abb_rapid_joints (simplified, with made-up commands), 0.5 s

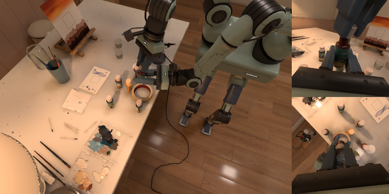R joints 68 -8 48 120 -23 34 -154, 303 -365 198, 26 -18 -95, -54 -84 1, 22. L joints -57 71 -18 95 157 66 7, 312 -379 132, 35 -94 0, -94 -35 0, 30. Torso joints 273. Camera 708 -182 713, -47 -20 -86, -39 92 0
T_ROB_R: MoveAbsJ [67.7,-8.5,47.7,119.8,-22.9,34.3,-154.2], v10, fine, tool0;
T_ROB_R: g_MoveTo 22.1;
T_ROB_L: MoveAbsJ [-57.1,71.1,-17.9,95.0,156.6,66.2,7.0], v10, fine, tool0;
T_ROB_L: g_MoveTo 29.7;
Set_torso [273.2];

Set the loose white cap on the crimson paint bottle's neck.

T_ROB_R: MoveAbsJ [67.8,-2.8,50.0,114.1,-25.4,42.5,-152.8], v50, fine, tool0;
T_ROB_R: g_MoveTo 15.3;
T_ROB_L: g_MoveTo 24.0;
